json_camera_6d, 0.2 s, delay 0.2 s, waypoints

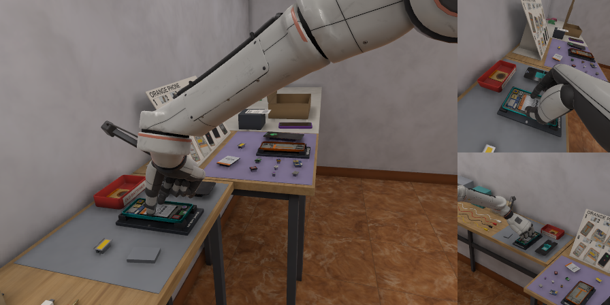R -174 122 737, -36 82 45, 31 -35 89, 14, tips 21 42 177, 22 91 179, 9 64 90, -14 60 81, -31 59 73. Camera 409, -5 -93 -35
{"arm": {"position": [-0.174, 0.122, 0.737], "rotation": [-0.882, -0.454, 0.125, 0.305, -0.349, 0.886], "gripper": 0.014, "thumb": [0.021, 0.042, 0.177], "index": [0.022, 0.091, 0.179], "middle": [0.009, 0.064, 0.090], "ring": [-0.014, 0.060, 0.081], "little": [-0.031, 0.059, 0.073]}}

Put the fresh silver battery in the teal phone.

{"arm": {"position": [-0.175, 0.124, 0.737], "rotation": [-0.881, -0.456, 0.125, 0.304, -0.345, 0.888], "gripper": 0.024, "thumb": [0.022, 0.034, 0.176], "index": [0.021, 0.098, 0.178], "middle": [0.008, 0.063, 0.100], "ring": [-0.014, 0.058, 0.089], "little": [-0.030, 0.056, 0.079]}}
